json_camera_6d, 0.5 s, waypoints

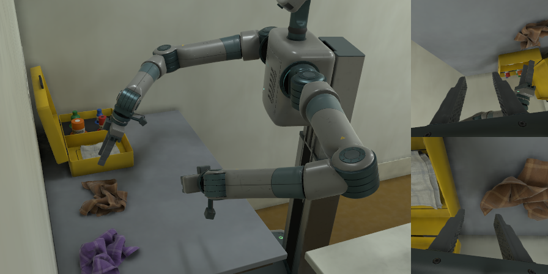R -390 77 1711, -46 80 39, 16 50 -85, 56. L -40 131 1417, -28 4 96, -95 11 -28, 50. Base. Camera 1045, 4 -87 -49
{"right": {"position": [-0.390, 0.077, 1.711], "rotation": [0.875, 0.325, 0.359, 0.163, 0.502, -0.850], "gripper": 0.056}, "left": {"position": [-0.040, 0.131, 1.417], "rotation": [0.116, 0.993, -0.004, -0.954, 0.110, -0.279], "gripper": 0.050}, "base": [0.000, 0.000, 0.000]}

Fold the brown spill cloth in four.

{"right": {"position": [-0.430, 0.129, 1.698], "rotation": [0.863, 0.422, 0.277, 0.036, 0.496, -0.868], "gripper": 0.056}, "left": {"position": [-0.035, 0.133, 1.414], "rotation": [0.115, 0.993, 0.013, -0.954, 0.115, -0.276], "gripper": 0.050}, "base": [0.000, 0.000, 0.000]}
